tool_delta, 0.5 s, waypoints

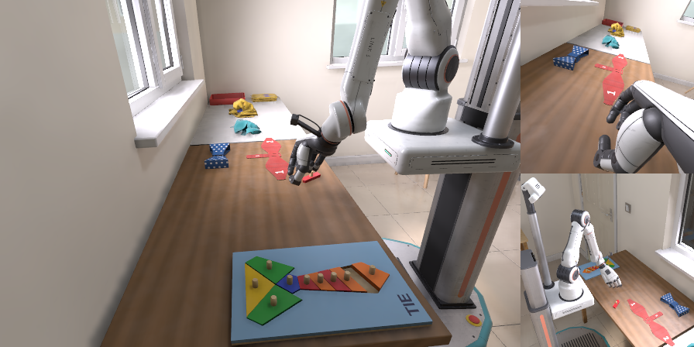R 82 406 796, -40 92 0, 1 1 100, 14, tips 24 41 155, 25 92 157, 9 62 105, -14 57 94, -30 55 84. Base. Camera 476, -2 43 90, 100 4 0

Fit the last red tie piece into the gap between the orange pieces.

R414595466471498566501t500499500i500500500m500500500r500500500l500500500 B500500500
